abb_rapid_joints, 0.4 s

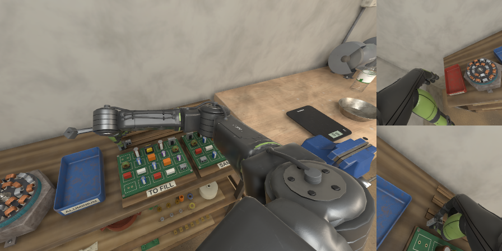R joints 67 28 -72 93 33 -91 79, 574 -137 54, 0 -1 -100, 93 -38 0, 0, tips 13 40 123, 18 58 126, 7 45 62, -10 43 56, -22 42 51. L joints -10 119 26 104 105 -63 28, 462 372 329, 0 0 -100, -100 0 0, 96, tips 15 12 123, 21 -106 124, 4 -106 125, -13 -107 122, -28 -104 102. Torso joints 433. Base. Head -42 43. Camera 85 -53 545, 54 -48 -69, -66 -75 0
T_ROB_R: MoveAbsJ [66.6,28.3,-71.7,92.7,32.8,-91.4,78.8], vmax, fine, tool0;
T_ROB_R: g_MoveTo 0.0;
T_ROB_R: Set_thumb [12.8,39.5,123.2];
T_ROB_R: Set_index [17.8,57.9,125.6];
T_ROB_R: Set_middle [6.7,44.8,62.3];
T_ROB_R: Set_ring [-10.2,42.9,55.8];
T_ROB_R: Set_little [-21.9,42.3,50.8];
T_ROB_L: MoveAbsJ [-9.7,118.7,26.2,104.2,104.6,-62.8,28.3], vmax, fine, tool0;
T_ROB_L: g_MoveTo 96.0;
T_ROB_L: Set_thumb [15.0,12.0,123.1];
T_ROB_L: Set_index [21.1,-105.7,124.2];
T_ROB_L: Set_middle [4.0,-106.2,125.3];
T_ROB_L: Set_ring [-12.6,-106.9,121.5];
T_ROB_L: Set_little [-28.1,-104.4,102.2];
Set_torso [433.1];
Set_base [0.0,0.0,0.0];
Set_head [-41.5,43.3];

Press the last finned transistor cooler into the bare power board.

T_ROB_R: MoveAbsJ [66.7,28.4,-71.5,92.9,33.0,-91.7,78.7], vmax, fine, tool0;
T_ROB_R: Set_thumb [20.2,55.3,117.3];
T_ROB_R: Set_index [18.2,42.0,119.7];
T_ROB_R: Set_ring [-10.3,42.9,55.4];
T_ROB_R: Set_little [-21.5,42.4,51.0];
Set_base [0.1,0.0,0.0];
